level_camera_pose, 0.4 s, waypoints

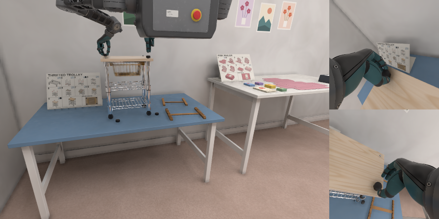R -110 53 1316, 0 100 0, 0 0 100, 42, tips 14 19 125, 24 75 125, 6 75 125, -10 40 66. L -433 85 1408, 1 100 1, 95 0 -31, 21, tips 16 -28 124, 25 -65 125, 6 -65 125, -10 -41 60. Base. Camera 529, 1 34 94, 100 -2 0
R473513579500600500500500600042t500500500i500500500m500500500r500500500 L392521602501600501595500469021t500500500i500500500m500500500r500500500 B500500500

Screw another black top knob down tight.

Rm500501500r500500499 L392521602501600501572500431007t501473490i497515495m500514494r500499497
